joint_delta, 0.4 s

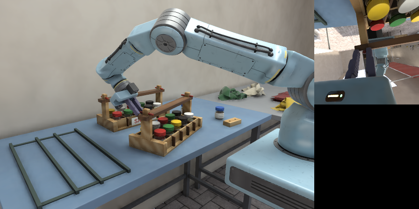R joints -42 66 -41 66 -99 -135 35, 529 222 149, -69 -19 -70, 27 -96 1, 17. Torso joints 582. Base. Camera -93 696 383, 72 -64 -26, -67 -75 0

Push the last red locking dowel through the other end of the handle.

R516499513474508475528500
